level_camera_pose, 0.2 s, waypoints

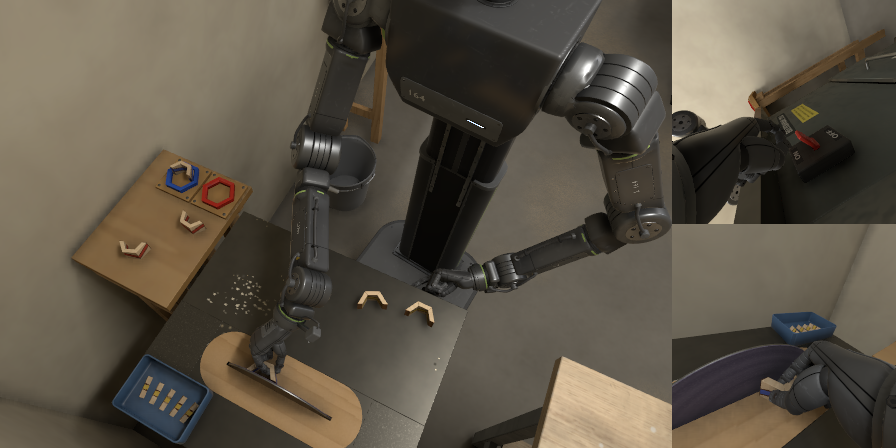R -150 950 198, 7 86 -50, -98 -5 -21, 0, tips 14 30 104, 14 47 105, 6 38 54, -8 36 47, -18 35 43. L 196 1058 377, -66 26 -70, 72 0 -69, 0, tips 28 -65 79, 24 -92 102, 4 -33 53, -8 -31 49, -19 -31 46. Base. Camera 1878, -2 87 49, 100 2 0
R463737300507586450402495479000t500500500i500500500m500500500r500500500l500500500 L549764344434526430572500431000t500500500i500500500m500500500r500500500l500500500 B500500500

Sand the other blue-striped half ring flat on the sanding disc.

R462738299507586450402495479000t501514495i502487495m500500499 Lt500499500r500499500l501501500
